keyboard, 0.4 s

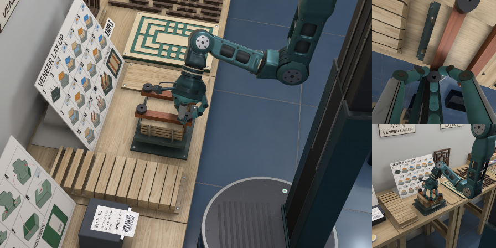R 97 1357 1223, 0 100 0, 33 0 94, 25, tips 0 -20 152, 17 10 152, -19 11 152. Base. Camera 1487, 5 75 66, 100 -7 0

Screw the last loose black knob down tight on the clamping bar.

> e23 x15 middle 1 -1 0
